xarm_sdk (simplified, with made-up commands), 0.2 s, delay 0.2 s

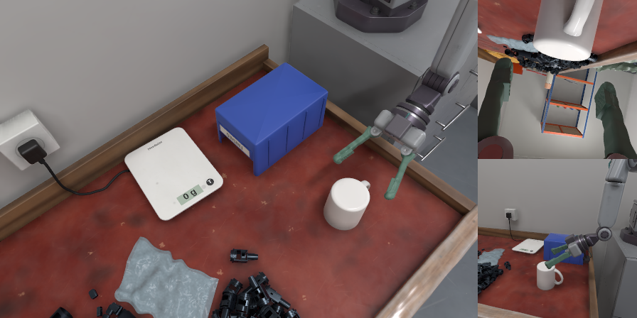R 389 375 137, 82 18 -54, -21 98 0, 100. Camera 736 553 716, -24 -49 -83, -85 52 -6
arm.set_servo_cartesian([388.6, 375.2, 137.0, 179.6, 57.3, -168.4])
arm.set_gripper_position(850)

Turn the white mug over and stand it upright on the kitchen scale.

arm.set_servo_cartesian([389.5, 381.2, 130.8, 178.3, 58.7, -169.3])
